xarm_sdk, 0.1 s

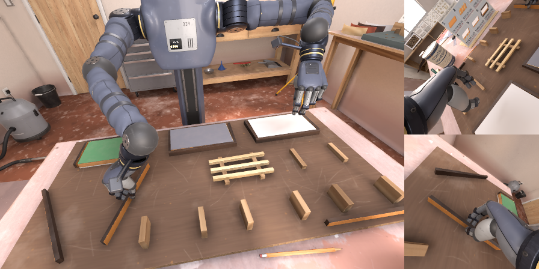R 646 -170 33, 1 7 -100, -18 -98 -7, 6, tips 16 37 124, 23 59 125, 6 57 125, -10 40 64, -21 39 58. L 461 360 164, 0 -1 -100, -96 28 0, 31, tips 15 -24 124, 24 -70 125, 6 -70 125, -10 -40 66, -21 -39 60. Base. Camera 956 55 482, -78 0 -63, 5 100 -6
right.set_servo_cartesian([646.5, -170.0, 32.7, -175.9, 0.0, -10.2])
right.set_gripper_position(49)
right.move_thumb(15.7, 37.4, 124.0)
right.move_index(23.4, 58.6, 125.2)
right.move_middle(6.0, 57.3, 125.4)
right.move_ring(-9.7, 40.0, 64.4)
right.move_little(-21.3, 38.8, 58.0)
left.set_servo_cartesian([460.6, 360.2, 164.0, -179.7, -0.3, -106.1])
left.set_gripper_position(277)
left.move_thumb(14.6, -23.6, 124.3)
left.move_index(23.5, -70.0, 125.4)
left.move_middle(5.9, -69.6, 125.0)
left.move_ring(-9.9, -40.1, 66.1)
left.move_little(-21.3, -39.2, 59.5)
base.move(0.0, 0.0, 0.0)

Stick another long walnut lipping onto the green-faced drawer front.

right.set_servo_cartesian([646.4, -170.1, 37.3, -175.9, 0.0, -10.2])
right.set_gripper_position(0)
right.move_thumb(16.5, 50.1, 119.3)
right.move_index(22.8, 53.2, 123.5)
right.move_middle(5.6, 50.9, 122.2)
right.move_ring(-9.7, 40.0, 61.5)
right.move_little(-20.1, 39.2, 55.6)
left.set_servo_cartesian([460.5, 360.2, 164.0, -179.7, -0.3, -106.1])
left.set_gripper_position(280)
left.move_thumb(15.0, -23.8, 124.9)
left.move_index(24.1, -69.5, 125.1)
left.move_little(-21.0, -39.3, 59.6)
